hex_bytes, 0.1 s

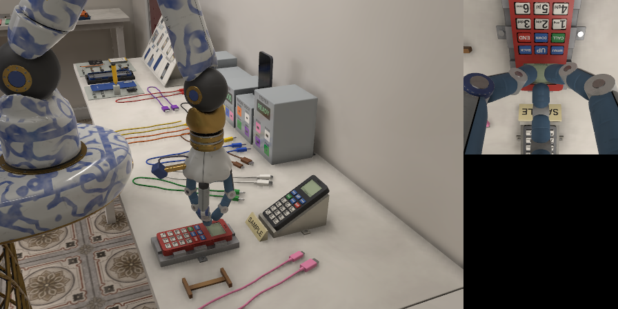R -43 503 743, 0 100 -1, 13 1 99, 10, tips 0 -13 146, 11 6 147, -11 7 147. Base. Camera 567, 0 45 89, 100 0 0

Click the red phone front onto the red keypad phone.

800800833800800800EED800800800800800800800800800800800800
